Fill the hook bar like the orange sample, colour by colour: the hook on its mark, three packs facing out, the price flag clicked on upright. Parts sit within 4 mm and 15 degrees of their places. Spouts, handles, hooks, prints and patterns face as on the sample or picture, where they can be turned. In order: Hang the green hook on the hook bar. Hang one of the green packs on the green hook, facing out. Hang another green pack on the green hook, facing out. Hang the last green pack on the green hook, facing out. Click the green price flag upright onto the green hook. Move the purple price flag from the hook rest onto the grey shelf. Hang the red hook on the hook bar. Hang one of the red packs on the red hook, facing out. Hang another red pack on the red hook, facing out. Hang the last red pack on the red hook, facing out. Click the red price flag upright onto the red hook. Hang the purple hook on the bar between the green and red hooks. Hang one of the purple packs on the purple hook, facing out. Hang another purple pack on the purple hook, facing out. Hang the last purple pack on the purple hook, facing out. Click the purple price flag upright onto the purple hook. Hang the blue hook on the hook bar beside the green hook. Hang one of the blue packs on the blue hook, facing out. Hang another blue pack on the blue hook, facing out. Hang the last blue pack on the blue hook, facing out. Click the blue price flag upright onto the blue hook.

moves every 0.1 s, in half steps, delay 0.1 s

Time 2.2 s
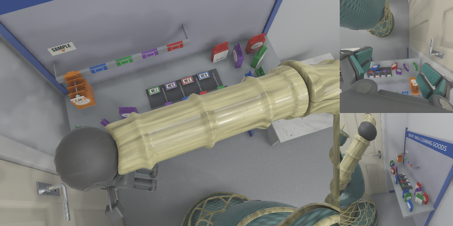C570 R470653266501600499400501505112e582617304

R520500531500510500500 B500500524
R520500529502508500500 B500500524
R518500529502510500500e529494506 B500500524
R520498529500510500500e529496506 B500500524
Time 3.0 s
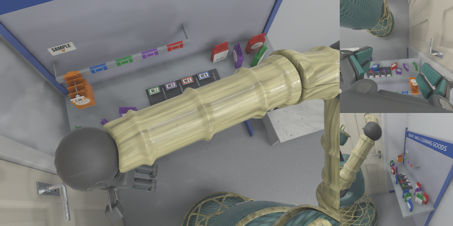C570 R470653266500600500400500505112e579617312

R520500529500510500500 B500500522
R518500529500508500500 B500500522
R518500529500508498500 B500500521
R516500527500508498500 B500500520
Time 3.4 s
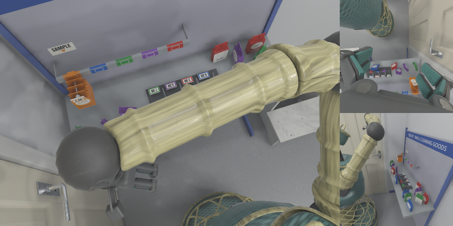C570 R470653266500600499400500505112e578617316

R516498527500508500500 B500500519
R516498527500508500500 B500500518
R517500525500508500500 B500500517
R515500522500508500500 B500500516
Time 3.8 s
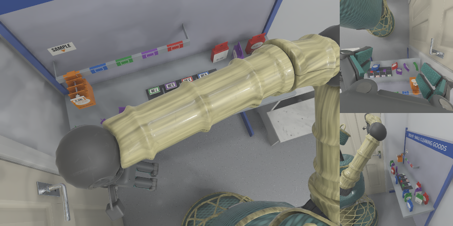C570 R470652266500600499400501506112e576617320

R513500520500506500500 B500500515
R513500520500506500500 B500500514
R511500520500506500500 B500500512
R511500518500506500500 B500500510
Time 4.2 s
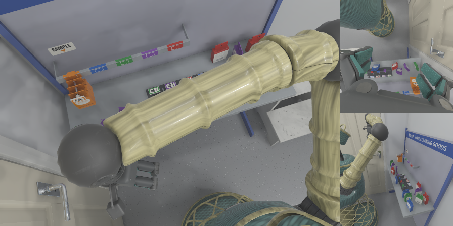C570 R471653267500600499400500507112e575618323

R510500514500506500500 B500500509
R508498511 B500500508
R506498511502502500500 B500500506
R506500511500504500500 B500500504
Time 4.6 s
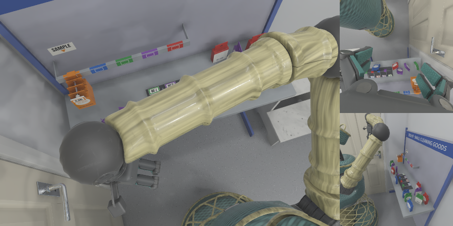C570 R471652268500600499400500507112e575618325

R507500507
R505500507
hold
R500500502502502500500
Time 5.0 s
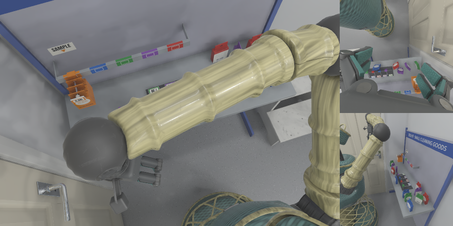C570 R472652269500600499400500508112e576618326

hold
R502500500
hold
hold
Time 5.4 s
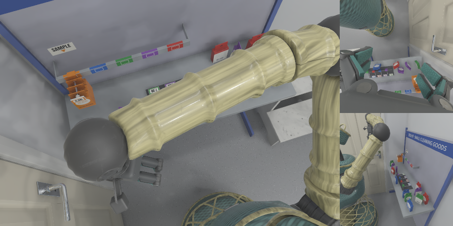C570 R472652269500600500400500509112e577618326

hold
R510514514500504500500
R522532532500510500500
R536550556500516500500
R546566570500522500500
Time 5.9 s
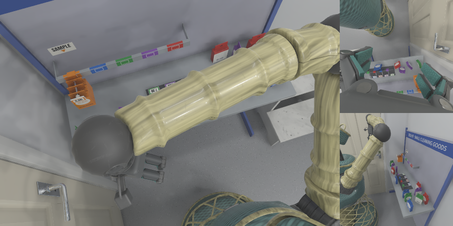C570 R475656273500600500401500513112e580619328

R551574576498524500500
R553576579498526500500
R555578581500526500500
R555578581500526498460
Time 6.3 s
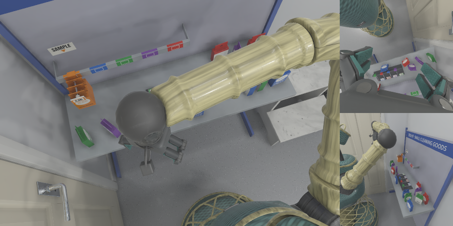C570 R486672289500600499405500531112e595626339

R553578579500526498460
R553578579500526500460
R553578579500526500460
R555578581500526498470
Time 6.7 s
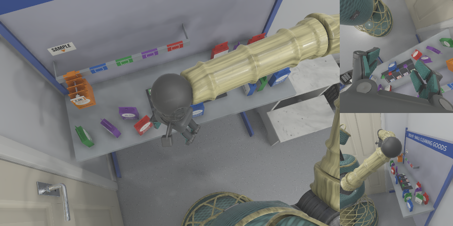C570 R498689307500600499413500549075e612634347

R553578581500526498500
R553578581500526498500
R553578581500526500500
R553578579500526500500
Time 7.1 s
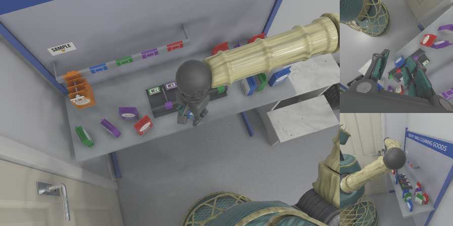C570 R510707325500600498424501566046e627644353

R553578579500526498500
R553578579500526498500
R553578581502526498500
R555578581502524498500
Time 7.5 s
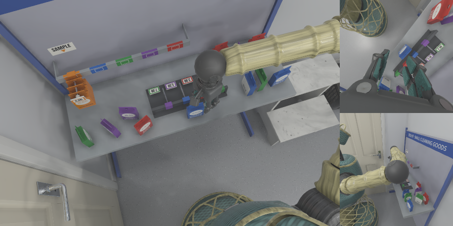C570 R522725342500600497439502579046e641655357

R553578579500524500500
R553578579500524500500
R551576578502524498500
R546568572502522498500
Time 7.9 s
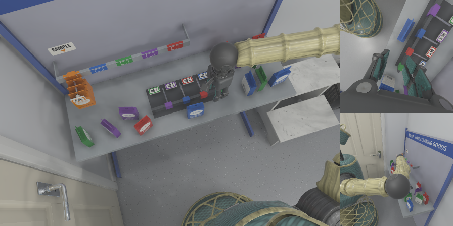C570 R534743360500600497455503589046e653666358

R534552554502516498500
R525536538502510500500e520530503
R511516520
R503504507500502500500
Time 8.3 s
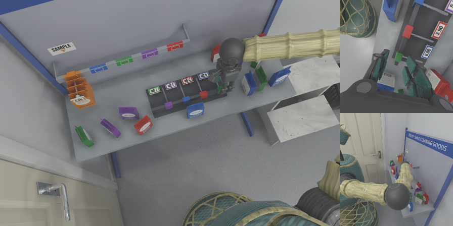C570 R542755373501600497467503594046e659674359

R498498500
hold
hold
hold
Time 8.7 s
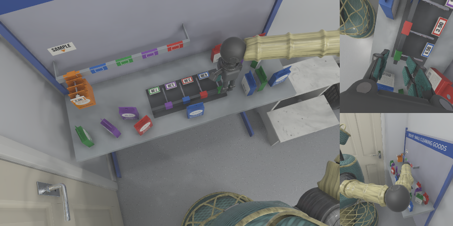C570 R543755373501600497468503595046e660675359

R494518497
R488538496498500500500
R490548497
R494546497498500500500
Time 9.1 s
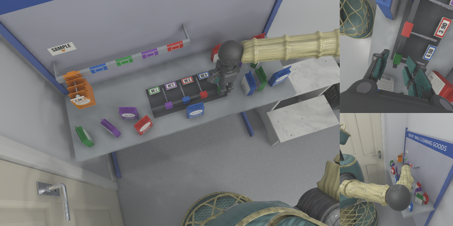C570 R541761373501600496468504595046e658676360

R498528498
R498510500
hold
R500500498
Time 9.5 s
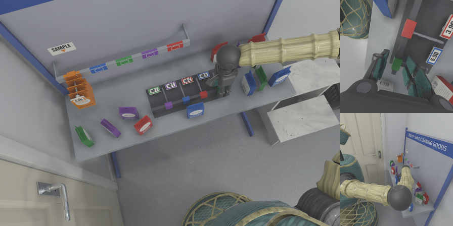C570 R541766373501600496468504595046e656678362

R500500498500500500469
R500500500
hold
hold
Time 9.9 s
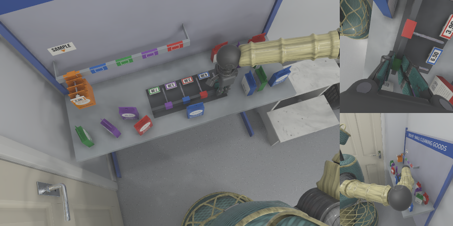C570 R541766373501600496468504595019e657678362

hold
hold
R498478498
R498456498
R498444500500504498500
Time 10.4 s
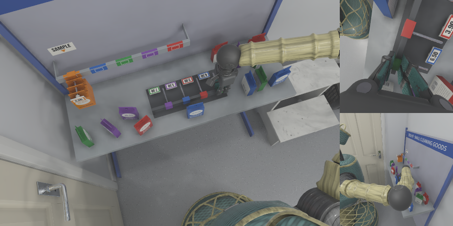C570 R541765373501600496468504595019e657677361

R492444501500510498500
R473442502500528498500
R455436503500548498500
R439430501502566498500
